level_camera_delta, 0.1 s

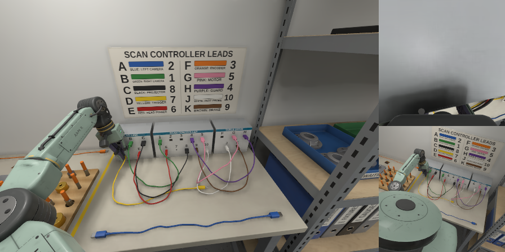R -293 444 518, 23 97 7, 96 -24 12, 11. Base. Camera 492, 0 49 87, 100 0 0

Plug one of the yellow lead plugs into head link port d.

R501499497501500500489 B500500500
